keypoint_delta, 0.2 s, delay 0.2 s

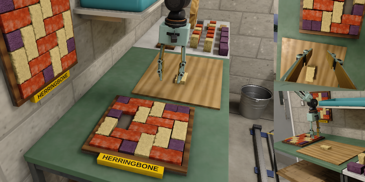R 159 509 973, -1 100 -1, -95 0 30, 66. Base. Camera 622, 0 52 85, 100 -1 0

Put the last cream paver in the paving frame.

R553502591501499502501499504
